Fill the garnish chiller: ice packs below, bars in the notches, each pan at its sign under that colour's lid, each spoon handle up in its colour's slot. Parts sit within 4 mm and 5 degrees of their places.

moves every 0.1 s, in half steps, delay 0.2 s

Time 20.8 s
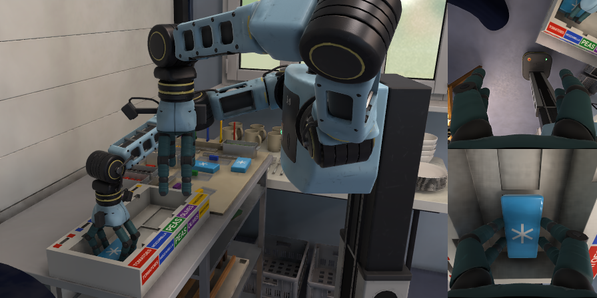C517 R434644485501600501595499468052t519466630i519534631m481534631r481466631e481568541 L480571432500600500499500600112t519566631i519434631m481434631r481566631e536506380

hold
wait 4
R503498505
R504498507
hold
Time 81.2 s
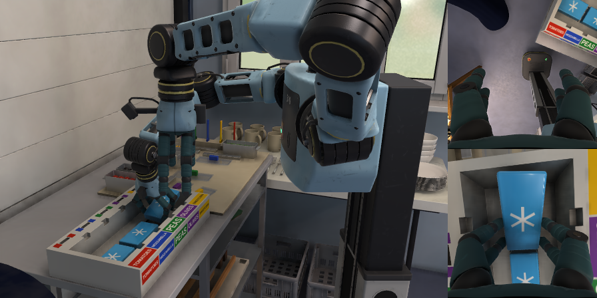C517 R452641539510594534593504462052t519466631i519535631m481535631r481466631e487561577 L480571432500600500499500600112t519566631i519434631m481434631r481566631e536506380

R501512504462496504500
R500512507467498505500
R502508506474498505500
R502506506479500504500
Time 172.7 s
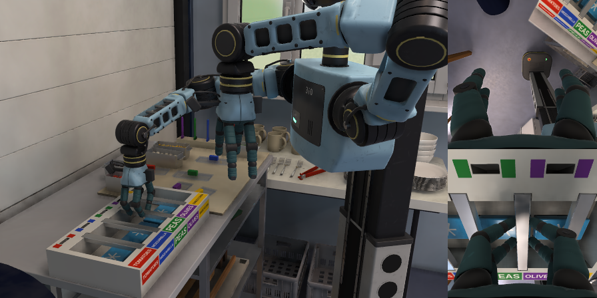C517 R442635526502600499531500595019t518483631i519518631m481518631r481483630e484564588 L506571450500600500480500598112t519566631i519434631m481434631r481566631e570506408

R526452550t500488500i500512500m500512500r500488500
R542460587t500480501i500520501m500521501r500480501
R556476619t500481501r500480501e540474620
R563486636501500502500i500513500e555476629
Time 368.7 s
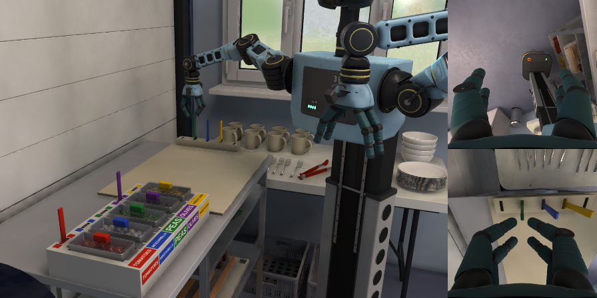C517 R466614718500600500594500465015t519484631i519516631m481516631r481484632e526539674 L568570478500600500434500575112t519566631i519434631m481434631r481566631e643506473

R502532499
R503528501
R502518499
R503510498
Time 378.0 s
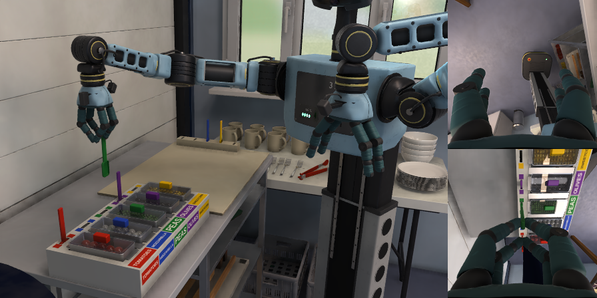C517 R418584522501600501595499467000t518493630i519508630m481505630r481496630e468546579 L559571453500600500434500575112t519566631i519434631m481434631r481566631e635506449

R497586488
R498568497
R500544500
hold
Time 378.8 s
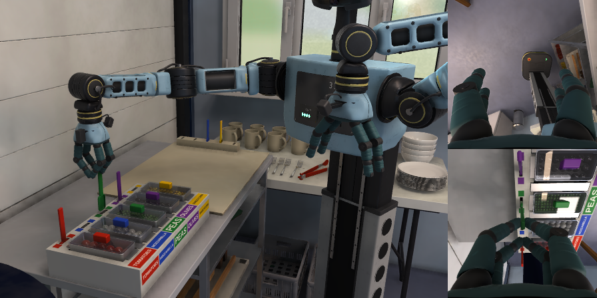C517 R416603517500600500595500467000t518493630i519508630m481505630r481496630e469555573 L559571453500600500434500575112t519566631i519434631m481434631r481566631e635506449

hold
hold
R504498502
R503498505
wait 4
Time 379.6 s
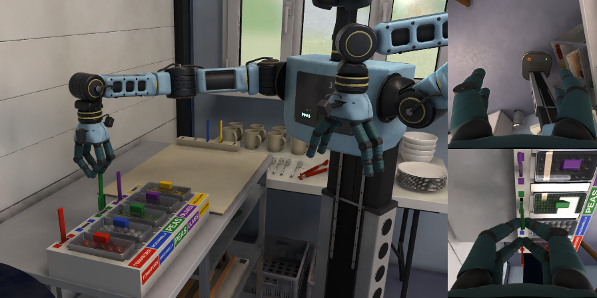C517 R416603517500600500595500467000t518493630i519508630m481505630r481496630e469555574 L559571453500600500434500575112t519566631i519434631m481434631r481566631e635506449

R504498507
R507500510
R505500511
R505500508
R503502505
R502504503
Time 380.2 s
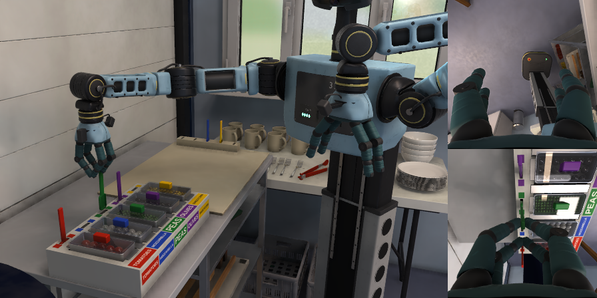C517 R417603518500600500595500467000t518493630i519508630m481505630r481496630e468555575 L559571453500600500434500575112t519566631i519434631m481434631r481566631e635506449

R502512503499498498500
R502520503
R501530502
R499536503501500497500
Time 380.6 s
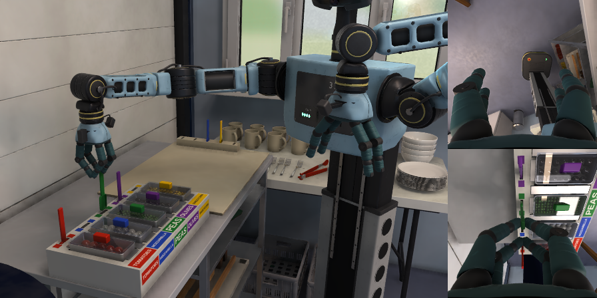C517 R417604519500600500595500468000t518493630i519508630m481505630r481496630e468555576 L559571453500600500434500575112t519566631i519434631m481434631r481566631e635506449

R499540503
R501542502499500498500
R503540501
R503532501
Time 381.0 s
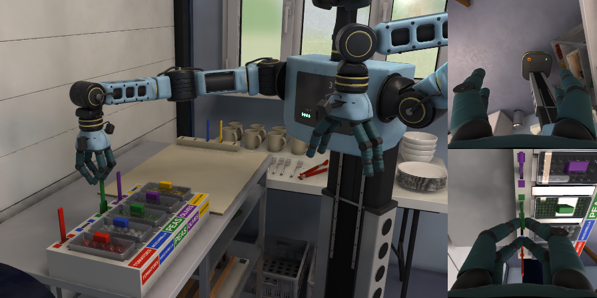C517 R416610519502600500595498468000t518493630i519508630m481505630r481496630e469557575 L559570454500600500434500575112t519566631i519434631m481434631r481566631e635506449

R504522502i500457458
R504512502
hold
hold
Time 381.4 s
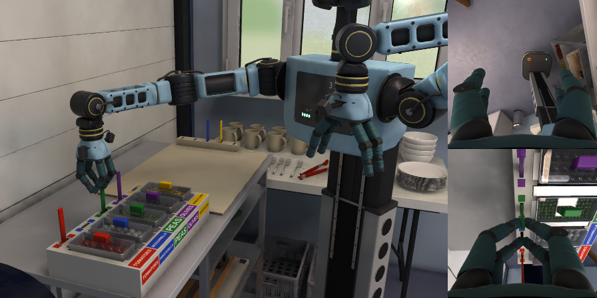C517 R416615519502600499595498468000t518493630i519508630m481505630r481496630e469560575 L559570454500600500434500575112t519566631i519434631m481434631r481566631e635506449

hold
Rt500515493i500473483m500476485r500523485
R501498502t500501500i500501500m500499500r500499500
Rt500498500i500502500m500502500r500498500
Rt500496500i500504500m500504500r500496500
Rt500494500i500504500m500507500r500493500
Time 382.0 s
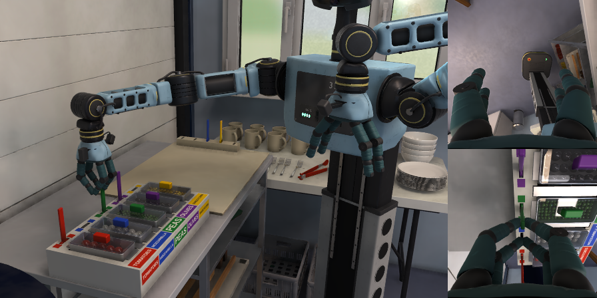C517 R417616519502600499595498468000t518492631i519509631m481506630r481495630e469560575 L559571453500600500434500575112t519566631i519434631m481434631r481566631e635506449

Rt500493500i500505500r500493500
Rt500496500i500503500m500505500
Ri500501500r500496500
Rm500502500
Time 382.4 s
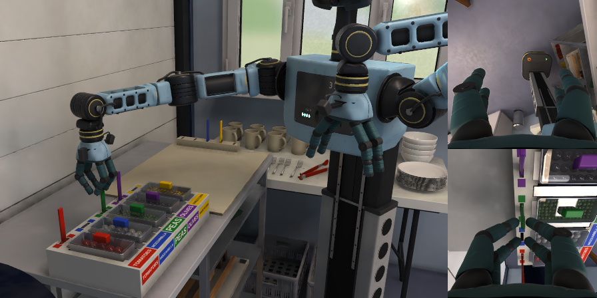C517 R416616519502600499595498468011t518487631i519514631m481512631r481489630e469560575 L559571453500600500434500575112t519566631i519434631m481434631r481566631e635506449

hold
R503486501
R503468501
R504452502
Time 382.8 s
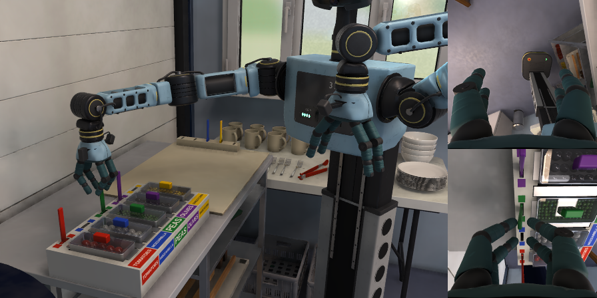C517 R416616519502600499595498468014t518485631i519515631m481515631r481485631e469560575 L559570454500600500434500575112t519566631i519434631m481434631r481566631e635506449

R504446502
R504454502
hold
hold
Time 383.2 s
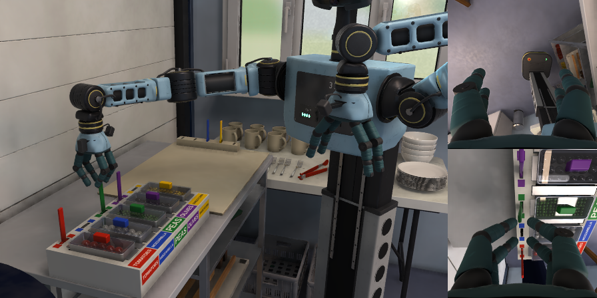C517 R416609519502600499595498468014t518485631i519515631m481515631r481485631e469558575 L559571454500600500434500575112t519566631i519434631m481434631r481566631e635506449

R501494502
hold
hold
hold
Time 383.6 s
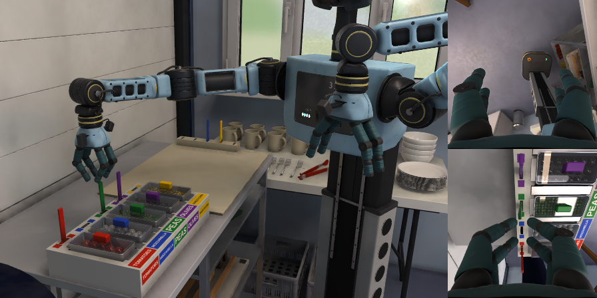C517 R416607519502600499595498468014t518485631i519515631m481515631r481485631e468556575 L559571453500600500434500575112t519566631i519434631m481434631r481566631e635506449

B500500496
B499500484
B499500467
B498501451
B498501440
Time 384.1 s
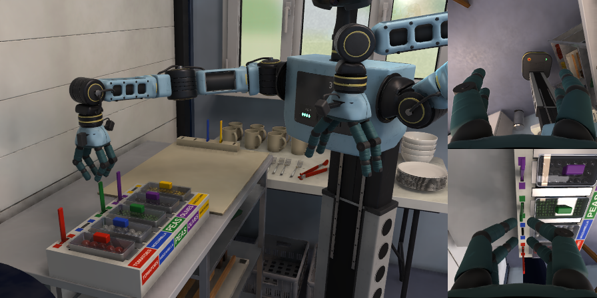C517 R416607522502600499594498466014t518485631i519515631m481515631r481485631e469556577 L558571454500600500436500577112t519566631i519434631m481434631r481566631e633506449

B497501434
B497501434
B497501440
B498501451
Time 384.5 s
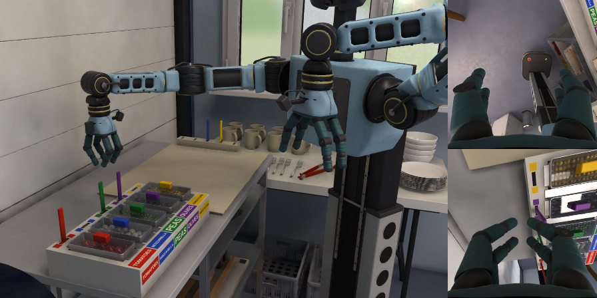C517 R414607552502600499587498451014t518485631i519515631m481515631r481485631e476556597 L542571461500600500450500586112t519566631i519434631m481434631r481566631e616506443

B499500465
B500500482
hold
hold
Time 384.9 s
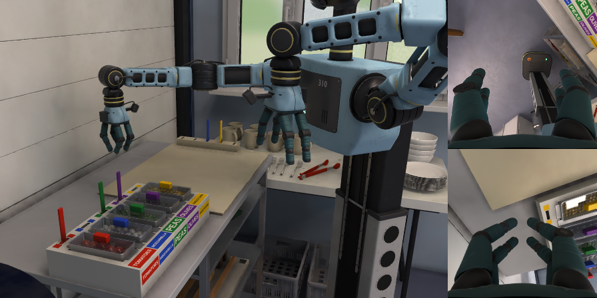C517 R417607579502600498579498438014t518485631i519515631m481515631r481485631e485556614 L530570470500600500463500593112t519566631i519434631m481434631r481566631e600506440

hold
hold
hold
hold
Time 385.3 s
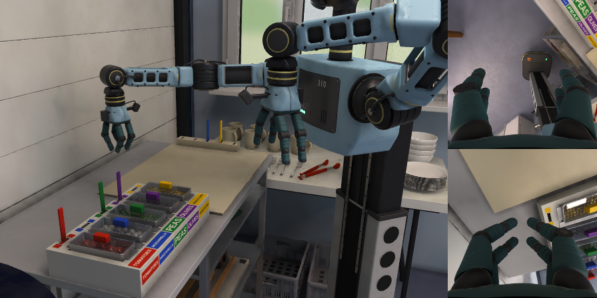C517 R417607580502600499578498438014t518485631i519515631m481515631r481485631e485556615 L529571470500600500464500593112t519566631i519434631m481434631r481566631e599506440

hold
hold
hold
R515488519500498500500t500499500i500501500m500501500r500499500
